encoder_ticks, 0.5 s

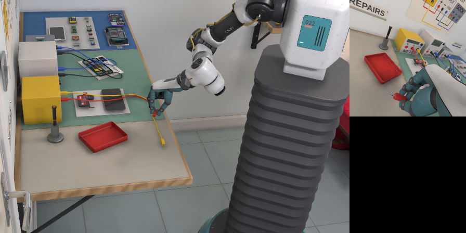R joints -30 39 133 -15 -107 113, 245 -453 110, 18 -19 -97, -9 -98 18, 5, tips 14 32 125, 24 52 126, 6 52 126, -10 43 56, -22 42 51. Torso joints 436. Base. Camera 1573 -35 1020, -80 -21 -56, -30 95 8
1710,2488,3560,1876,827,3334,5,14,32,125,24,52,126,6,52,126,-10,43,56,-22,42,51,436,0,0,2048

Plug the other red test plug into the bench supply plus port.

1711,2483,3562,1870,825,3329,0,17,54,118,21,40,121,5,41,121,-11,43,56,-22,42,51,436,-29,-74,1997
